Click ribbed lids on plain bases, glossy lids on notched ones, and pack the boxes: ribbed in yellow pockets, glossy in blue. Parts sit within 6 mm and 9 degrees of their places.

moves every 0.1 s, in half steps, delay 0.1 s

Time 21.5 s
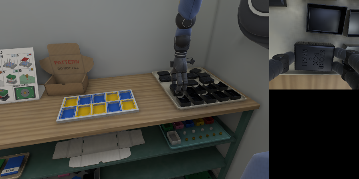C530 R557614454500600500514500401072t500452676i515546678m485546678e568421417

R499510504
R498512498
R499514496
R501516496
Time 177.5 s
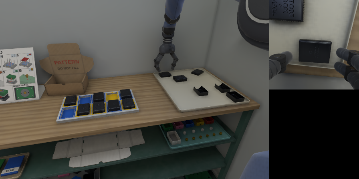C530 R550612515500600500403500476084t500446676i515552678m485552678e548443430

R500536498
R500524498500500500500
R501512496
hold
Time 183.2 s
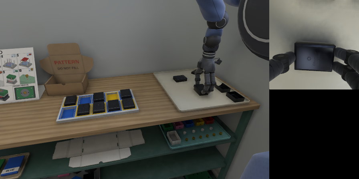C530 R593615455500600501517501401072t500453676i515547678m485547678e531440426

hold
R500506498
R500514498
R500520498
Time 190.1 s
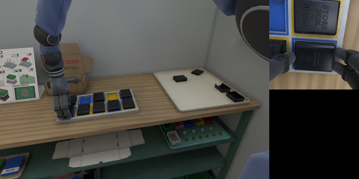C530 R414616408500600500520500402072t500453676i515547678m485547678e473434393

Rt500499500i500501500m500501500
R503494496t500498500i500502500m500502500
R503490496t500497500i500503500m500503500
R502484498e495500495
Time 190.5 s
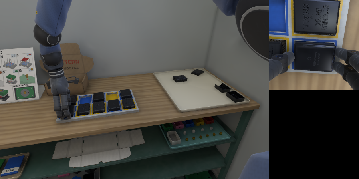C530 R414616407500600500520500402076t500450676i515549678m485549678e473434393

R502470498t500498500
R506458499
R522450502500506500500t500499500
R543448509500514500500
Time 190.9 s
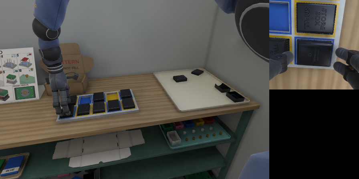C530 R415609408500600500519500402080t500448676i515551678m485551678e475429392

R578454518500522500500e554466515
R607464527500526498500e565466521
R620476530500528498500e570472526
R624484531500528500500e570478526
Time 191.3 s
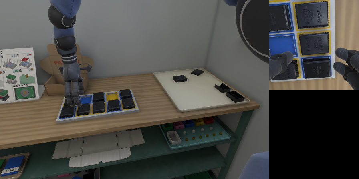C530 R433601412500600500502500400080t500448676i515551678m485551678e488420394

R626490531500528500500e567482523
R627492529500528498500e563484521
R625494529500528498500e558488518
R625494529500528498500e556488517
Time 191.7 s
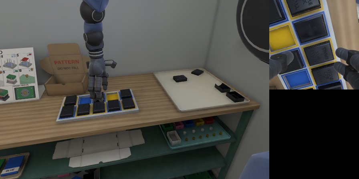C530 R460600419499600500481500402080t500448676i515551678m485551678e505413399

R627496529500528498500e552490514
R626496531500528498500e550492514
R626498531500528498500e550496514
R624498531500528500500e548498514
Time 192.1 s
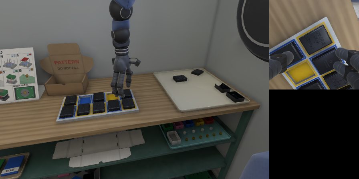C530 R487600426500600500461500408080t500448676i515551678m485551678e518409401

R625500529500528500500e546500515
R627500529500526498500e544504517
R627502529500528498500e542508516
R626502531500528498500
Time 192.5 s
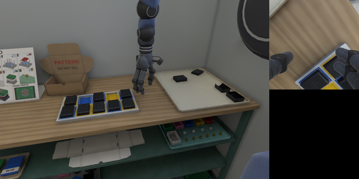C530 R514600433500600500443499418080t500448676i515551678m485551678e530407403

R624502531500528498500
R624504531500528498500
R627504529500528498500
R625504529500528500500
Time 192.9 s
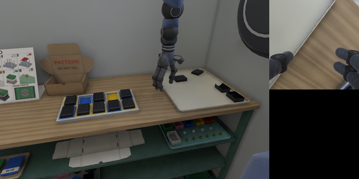C530 R541602440500600499427499432080t500448676i515551678m485551678e541408406

R622506531502528500500e542524527
R624506531502528498500
R625506529500528498500
R625506529500528498500
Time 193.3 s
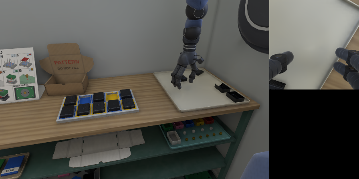C530 R568604447499600500414499449080t500448676i515551678m485551678e551411410

R623506529500528498500
R623506529500528498500
R621508528500528498500
R615506529502526498500
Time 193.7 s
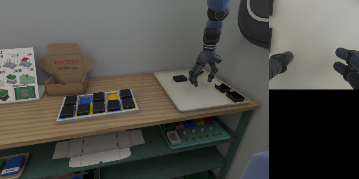C530 R595606454500600499405499469080t500448676i515551678m485551678e564417414

R595504523502522498500
R572502516500516498500
R537500507500508498500
hold
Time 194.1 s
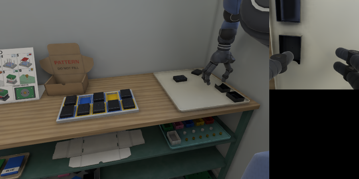C530 R614608459499600499402499483080t500448676i515551678m485551678e577422416

R496496497
hold
hold
hold
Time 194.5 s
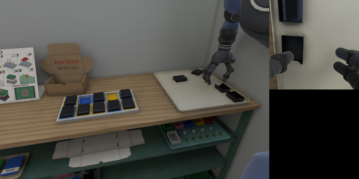C530 R614607459500600500401500483080t500448676i515551678m485551678e577423416

hold
R496496499
hold
R496496497
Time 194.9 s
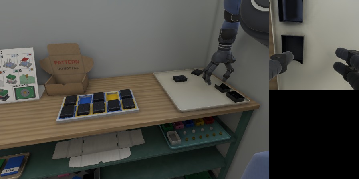C530 R614607459500600500401500483080t500448676i515551678m485551678e577422416

hold
hold
R498518498
R496538497500502500500
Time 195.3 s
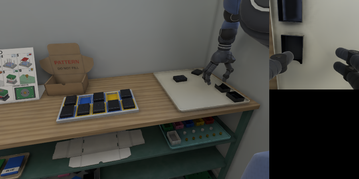C530 R614608459500600500401500483080t500448676i515551678m485551678e577422416

R496542497
R495534497
R485520495
R469506492
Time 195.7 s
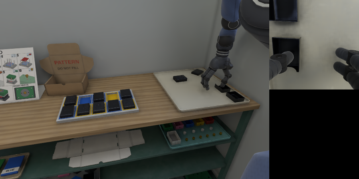C530 R613617459500600499401500484080t500448676i515551678m485551678e579429420

R453498489
R441496488
R437498487
R435498487
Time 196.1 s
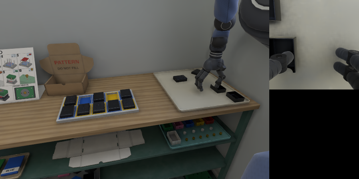C530 R603617457500600500401500484080t500448676i515551678m485551678e575428420

R443498489
R455494491
R475480493
R494464499
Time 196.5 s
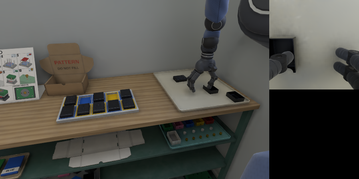C530 R592617455500600500401500484080t500448676i515551678m485551678e570426420

R506452509
R507450518
R504468513
R501486504
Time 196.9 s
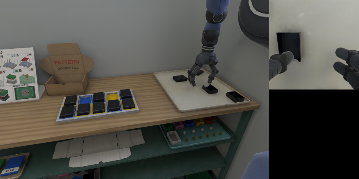C530 R592608458500600500401500484080t500448676i515551678m485551678e569420415

hold
hold
R507496524502492500500t500498500i500502500m500502500
R517492556502484500500
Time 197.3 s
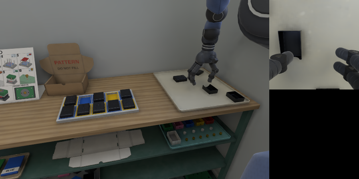C530 R593607459500600500401500483081t500448676i515551678m485551678e569419415

R524492584500478500500e488538528
R528492604500474500500
R532494615500470498500
R534494617502470498500
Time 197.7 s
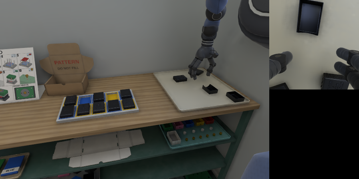C530 R599606479500600499406499466084t500446676i515553678m485552678e568425419

R534496615502470500500
R535498613502470500500
R533500613502470498500
R530504606502472498500
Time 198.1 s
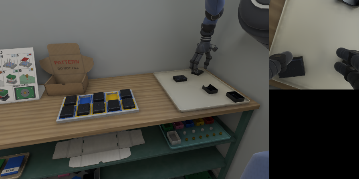C530 R606606504500600499416499446084t500446676i515553678m485552678e571437426

R525504589502476498500e537574528
R520502565504482499500e552556516
R510498531e535534509
R503496505
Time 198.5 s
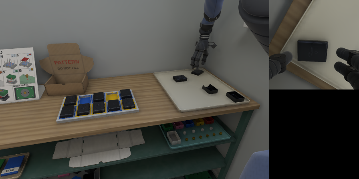C530 R611608522500600499426499433084t500446676i515553678m485552678e579450431

R498496498502500498500
hold
R498502498
R498520500e515532509
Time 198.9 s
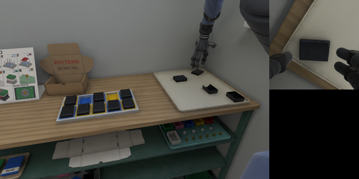C530 R611608523500600500426500432084t500446676i515553678m485552678e580451431

R496538499500500500500e530546512
R496544499e530550512
R496538497e526546511
R497528495e518540510
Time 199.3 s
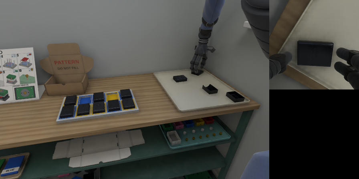C530 R611616523500600500426500432084t500446676i515553678m485552678e585456432

R499516496e513532509
R499506496
hold
hold
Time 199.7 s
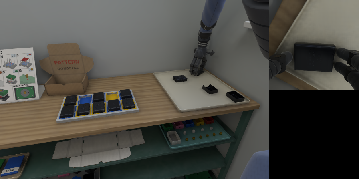C530 R611620523500600500426500432084t500446676i515553678m485553678e588459432

hold
R500498498t500504500i500496500m500496500
R500500498t500505500i500495500m500495500e511522504
Rt500505500e516522503
R498500498t500505500i500495500m500495500
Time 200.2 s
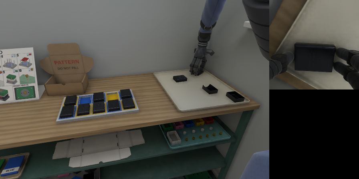C530 R611620523500600500426500433078t500450676i515551678m485550678e589459432

Rt500505500i500495500m500495500e509520504
R498498500t500499500m500500501
R498486500t500504500i500497500m500497500e512510500
R498474498t500514498i500490499m500489499e509500498
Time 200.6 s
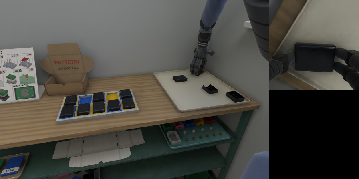C530 R611620523500600500426500432076t500451677i515549678m485549678e592460432

R499460496t500525495i500483498m500482497e501490496
R498454491500498500500t500528494i500480497m500479497
R495452473500486500500t500528494i500478497m500478497
R490456447500470500500
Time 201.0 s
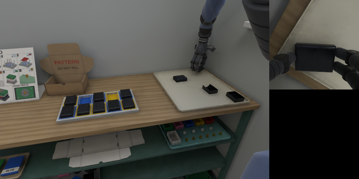C530 R611612522500600500427500431072t500454676i515548678m485548678e593454429

R487468412500458500500
R483482389500450500500
R482492376500446500500
R480500374498446500500
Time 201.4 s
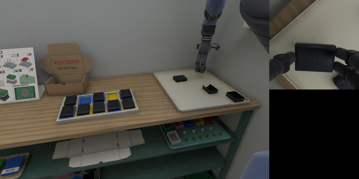C530 R608607503501600501454501411072t500454676i515548678m485548678e588438423

R482506376498446502500
R482508376498446502500
R484510376498446500500
R483510382498448500500
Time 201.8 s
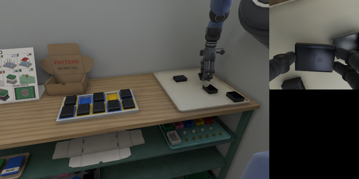C530 R604609476500600501493501400072t500454676i515548678m485548678e579427419

R485508403498458502500e447500508
R490506429498470502500e457504510
R494502460498484500500
R497498485498494500500
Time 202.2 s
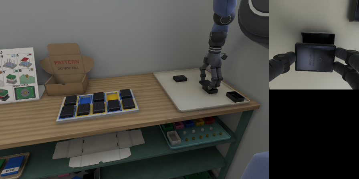C530 R602611457500600501521501402072t500454676i515548678m485548678e569423418

hold
hold
R511500498510502492500
R521502496520502484500
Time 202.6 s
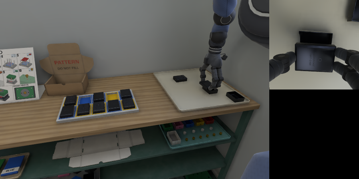C530 R602611457501600501522501403072t500454676i515548678m485548678e569423418

R520502494518502483500
R514502493513502488500
R507506495507500493500
R503508496
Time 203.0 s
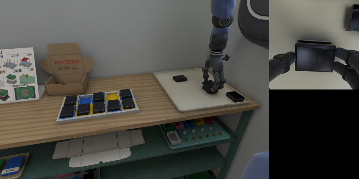C530 R606612457511599512522510403072t500454676i515548678m485548678e564423419

R504504501
R510500502500500502500
R512500502497500514500
R512502502495498525500
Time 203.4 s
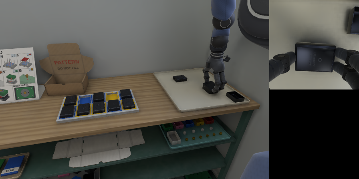C530 R608614457510599512522510403072t500454676i515548678m485548678e564425420

R509500504496498522500
R503500507496498509500
R496502511490500500500
R494506509480500496500
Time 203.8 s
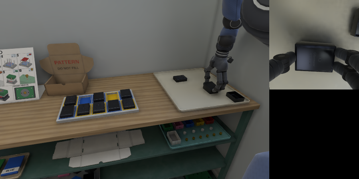C530 R609615459498600508522509403072t500454676i515548678m485548678e575427419

R495504505
R498500502494500499500
hold
hold
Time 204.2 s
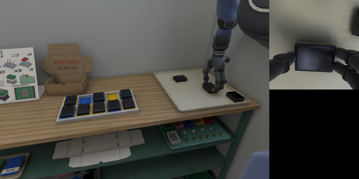C530 R609616460500600499522500402072t500454676i515548678m485548678e572429422

hold
hold
R496498497
R496498497
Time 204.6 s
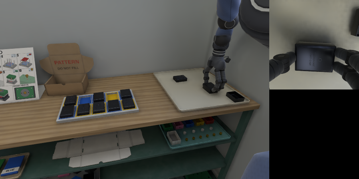C530 R609616460500600500522500402072t500454676i515548678m485548678e572429422

hold
hold
R498504498
R498512498
R498518498
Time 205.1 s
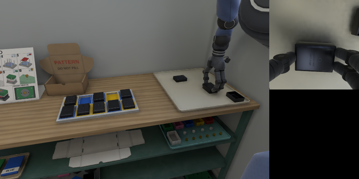C530 R608616460500600500522500402072t500454676i515548678m485548678e572430422

R498518498
R498516498
R498514498
R498498498
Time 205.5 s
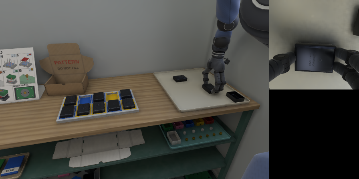C530 R608618460500600500522500402071t500454676i515548677m485548678e572432423

R498480498
R498460498
R497444495
R483448493
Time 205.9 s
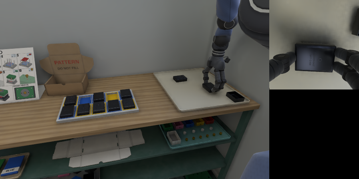C530 R608615460500600499522499402072t500454676i515548678m485548678e571428421

R473462495
R478480498
hold
hold
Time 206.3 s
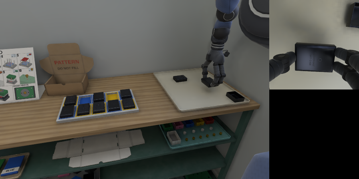C530 R604607459500600500522500402072t500454676i515548678m485548678e568422417

hold
hold
hold
R499494496
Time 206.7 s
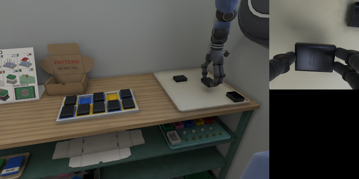C530 R604607459500600500522500402072t500454676i515548678m485548678e568422417

R501494496
hold
hold
hold
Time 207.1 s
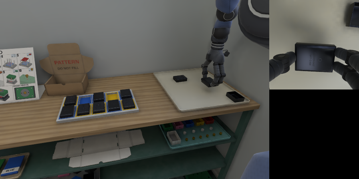C530 R605606459500600500522500402072t500454676i515548678m485548678e568421417

R469494492
R435492489
R403490485502500498500
R385490483
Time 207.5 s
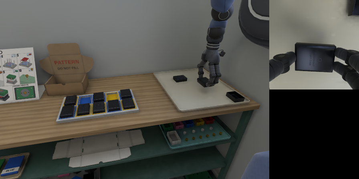C530 R596606458500600500522500402072t500454676i515548678m485548678e565420416

R377490482500500500500e455484489
R375490483e461488490
R375490481
R375490483
